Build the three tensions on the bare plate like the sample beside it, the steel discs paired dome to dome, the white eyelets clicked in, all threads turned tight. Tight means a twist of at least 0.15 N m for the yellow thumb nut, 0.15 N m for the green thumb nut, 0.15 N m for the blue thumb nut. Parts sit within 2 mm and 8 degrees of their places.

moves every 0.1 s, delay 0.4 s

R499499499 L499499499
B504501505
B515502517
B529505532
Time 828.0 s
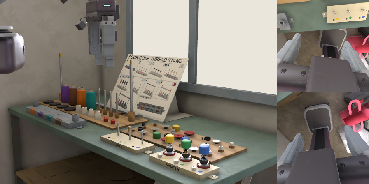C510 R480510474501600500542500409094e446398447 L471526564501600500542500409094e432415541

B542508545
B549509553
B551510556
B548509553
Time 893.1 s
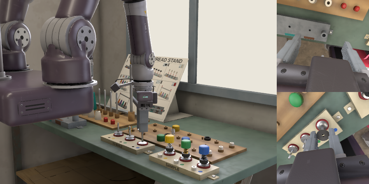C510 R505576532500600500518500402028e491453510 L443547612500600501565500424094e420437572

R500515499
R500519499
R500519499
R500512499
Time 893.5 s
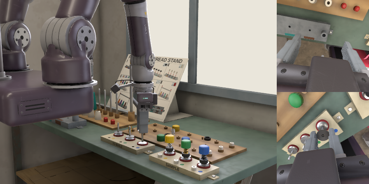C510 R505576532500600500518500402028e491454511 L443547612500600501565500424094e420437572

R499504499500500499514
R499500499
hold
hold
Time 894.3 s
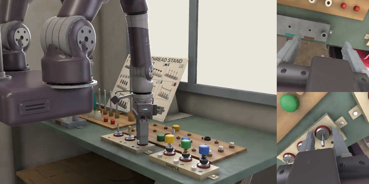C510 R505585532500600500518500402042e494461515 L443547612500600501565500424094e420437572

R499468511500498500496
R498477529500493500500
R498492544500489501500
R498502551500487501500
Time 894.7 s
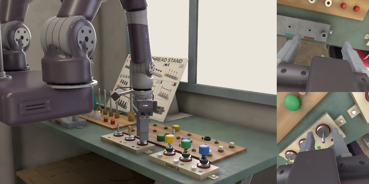C510 R505582532500600500518500402042e493459513 L443547612500600501565500424094e420437572

R498505553501486500500
R498506552501486500500
R498506551501486500500
R498507548501486500500
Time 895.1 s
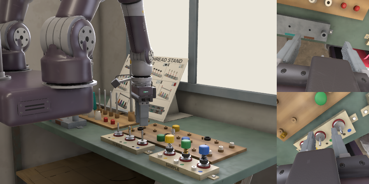C510 R505574546500600500529500404038e489455515 L443547612500600501565500424094e420437572

R498508543501486500500
R499510528501486500500
R499510514501487500500
R500506504501492500500
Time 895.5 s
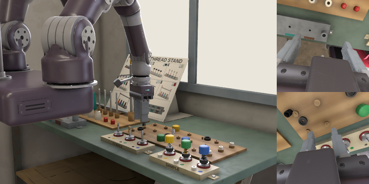C510 R504576569500600499548499412038e486465525 L443547612500600501565500424094e420437572

hold
hold
R500499499501500500500
hold
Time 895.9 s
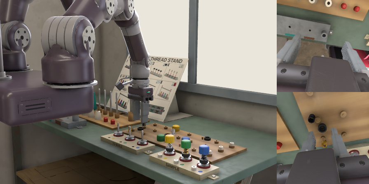C510 R504580579500600499563499422038e485475531 L443547613500600501565500424094e420437572

hold
R500503498
R500507498
R500512499
R500515500
R500513499
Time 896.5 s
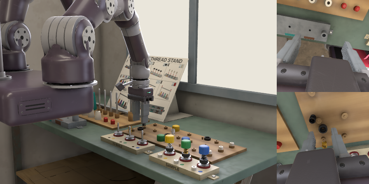C510 R504581580500600500565500424038e486476532 L443547612500600501565500424094e420437572

R500508499
hold
R500500499
R500499499500500500462
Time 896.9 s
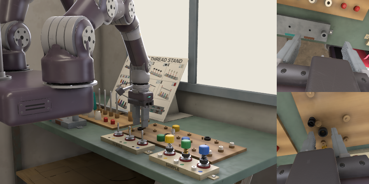C510 R504586580500600500565500424038e486480533 L443547612500600501565500424094e420437572

hold
hold
hold
hold
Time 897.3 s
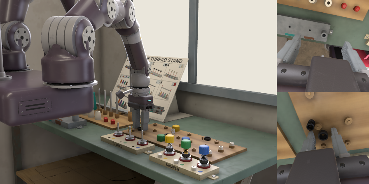C510 R504588580500600500565500424038e486482533 L443547612500600501565500424094e420437572

hold
hold
hold
R500498498
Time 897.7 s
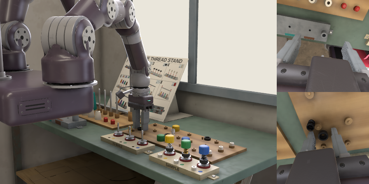C510 R504588580500600500565500424036e486482533 L443547612500600501565500424094e420437572

R499492498
R498486497
R490479488
R481474477
R473475467
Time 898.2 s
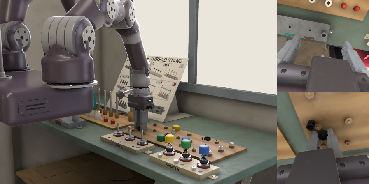C510 R504588580500600500565500424022e486482533 L443547612500600501565500424094e420437572

R468479462
R468483462
R471486465
R480495475
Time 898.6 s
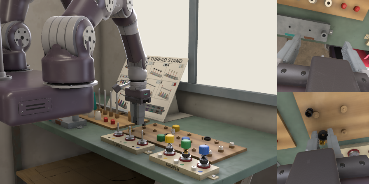C510 R500580575501600501565500424022e483471530 L443547613500600500565500424094e420437572

R489503486
R496505494
hold
hold
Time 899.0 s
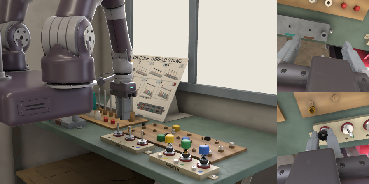C510 R487573560501600501565500424022e476457522 L443547612500600500565500424094e420437572

hold
hold
hold
R499501499
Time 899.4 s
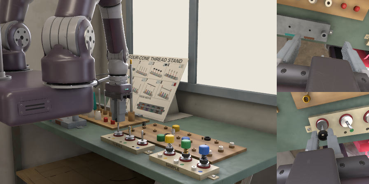C510 R484574557500600500565500424022e475457522 L443547613500600500565500424094e420437572

R499503500
R500504500
R500504499
hold
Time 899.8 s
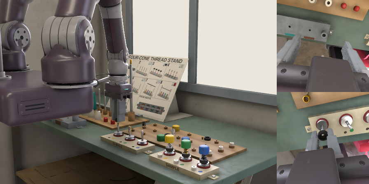C510 R484574557500600500565500424022e475457522 L443547612500600501565500424094e420437572

hold
hold
hold
R500506499
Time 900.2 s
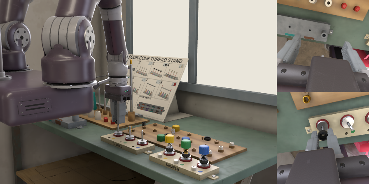C510 R484576557500600500565500424022e475458523 L443547612500600501565500424094e420437572

R500513499
R500517499
R500516499
R500511499
R500504499501500500513
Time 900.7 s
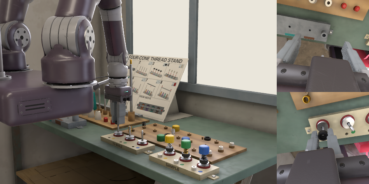C510 R484577557500600500565500424022e475459523 L443547612500600501565500424094e420437572

hold
hold
hold
R500498499
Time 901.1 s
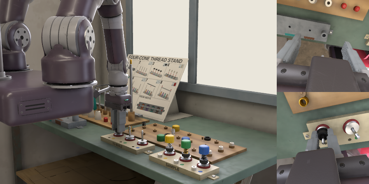C510 R484583557500600500565500424022e476464526 L443547613500600501565500424094e420437572

R500494499
R501487498
R506477498
R513472499500500500503
R528481499
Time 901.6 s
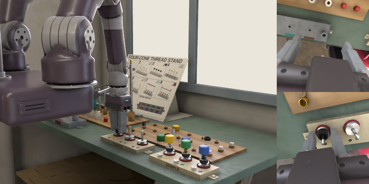C510 R484584557500600500565500424035e476464526 L443547612500600501565500424094e420437572

R542494499
R548502499
R549505499
R549505499
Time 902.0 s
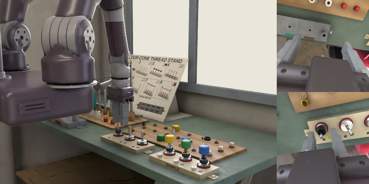C510 R487575557500600501565501424038e477458522 L443547612500600501565500424094e420437572

R548506498
R544507499
R538509499
R525510499
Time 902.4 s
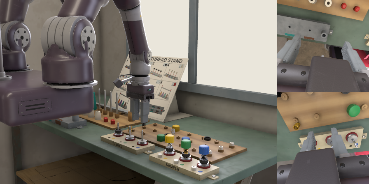C510 R506575557499600500565501424038e488461520 L443547613500600501565500424094e420437572

R511510499
hold
R500501499
hold
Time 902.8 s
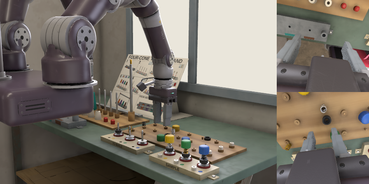C510 R523577557499600500565500424038e499468520 L443547612500600501565500424094e420437572

hold
R500503499
R500507499
R500512500
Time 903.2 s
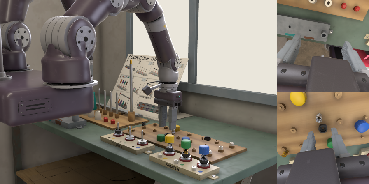C510 R528581557500600500565500424038e501470520 L443547612500600501565500424094e420437572

R500515500
R500513499
R500508499
hold
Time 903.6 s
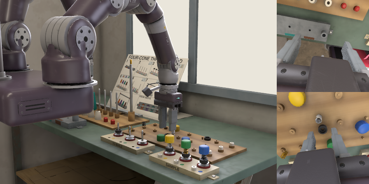C510 R528582557500600500565500424038e501472520 L443547612500600501565500424094e420437572

R499500499
R499499499500501500462
hold
hold
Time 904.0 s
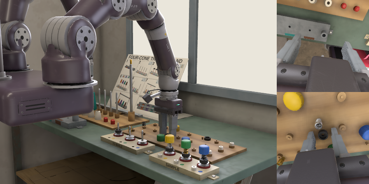C510 R528588557500600500565500424038e502476522 L443547612500600501565500424094e420437572

hold
hold
R500494499
R498488498
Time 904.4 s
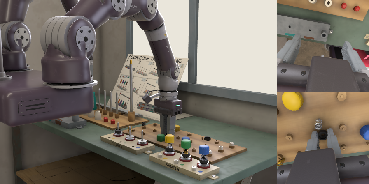C510 R528588557500600500564500423022e502476522 L443547612500600501565500424094e420437572

R489481494
R478477490
R467478487
R459482484
R456484483
